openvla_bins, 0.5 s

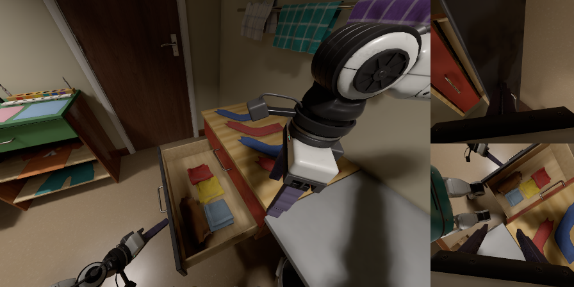R 133 107 321, -4 74 68, 33 -63 70, 81. L -213 336 607, 43 -9 90, -57 74 35, 4. Base. Head 0 42. Camera 1196, 0 -74 -67

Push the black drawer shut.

128 128 128 128 128 128 161 150 122 135 128 128 128 14 128 128 128 128 128
